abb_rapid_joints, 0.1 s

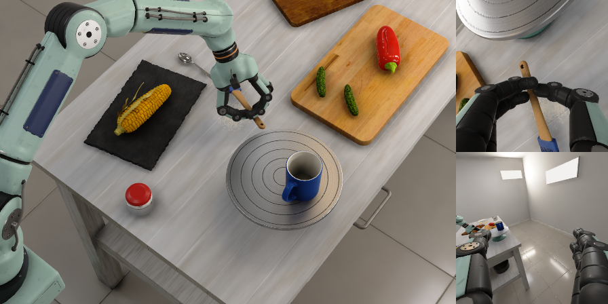R joints 4 -1 -4 145 76 66 -67, 467 -71 1232, 49 86 -12, 84 -51 -20, 152, tips 0 -92 177, 15 90 178, -15 90 178. L joints -75 -40 -145 71 -158 -65 161, 235 861 915, 46 -8 -88, -58 -78 -24, 0, tips 0 13 158, 15 1 156, -15 -16 162. Torso joints 541. Camera 917 -7 2462, -36 41 -84, 78 62 -3
T_ROB_R: MoveAbsJ [4.1,-0.8,-4.3,144.6,76.1,66.2,-66.7], vmax, fine, tool0;
T_ROB_R: g_MoveTo 152.3;
T_ROB_R: Set_thumb [0.0,-91.8,176.7];
T_ROB_R: Set_index [15.2,90.1,178.2];
T_ROB_R: Set_middle [-15.2,90.1,178.2];
T_ROB_L: MoveAbsJ [-74.8,-39.6,-145.3,71.2,-157.8,-65.1,160.6], vmax, fine, tool0;
T_ROB_L: g_MoveTo 0.0;
T_ROB_L: Set_thumb [0.0,12.6,158.2];
T_ROB_L: Set_index [15.2,0.7,156.4];
T_ROB_L: Set_middle [-15.2,-15.5,162.0];
Set_torso [541.3];

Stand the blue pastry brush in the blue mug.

T_ROB_L: MoveAbsJ [-74.7,-39.5,-145.2,70.7,-157.5,-66.0,160.8], vmax, fine, tool0;
T_ROB_L: Set_thumb [0.0,3.7,153.2];
T_ROB_L: Set_index [15.2,2.7,155.4];
T_ROB_L: Set_middle [-15.2,-2.5,154.0];
